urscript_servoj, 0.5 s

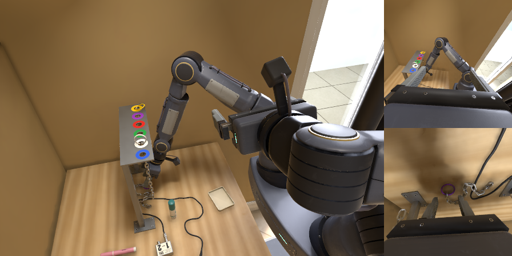R joints 29 53 -8 98 -10 -5 -16, 506 -422 783, 43 -8 -90, 18 98 0, 49. L joints -19 -1 -1 96 52 83 101, 315 14 1381, -17 -93 -33, -98 14 12, 110. Torso joints 577. Base. Camera 525 344 1645, -23 -75 -63, -95 32 -4
servoj([0.4975, 0.9229, -0.1438, 1.7062, -0.1711, -0.0931, -0.2713]) # right
rq_move(141) # right
servoj([-0.3262, -0.0177, -0.0205, 1.6682, 0.8997, 1.4546, 1.7634]) # left
rq_move(0) # left
set_torso([0.577])
set_base([0.000, 0.000, 0.0000])

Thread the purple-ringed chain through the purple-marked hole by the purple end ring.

servoj([0.4741, 0.9896, -0.1806, 1.6820, -0.1252, -0.1428, -0.2389]) # right
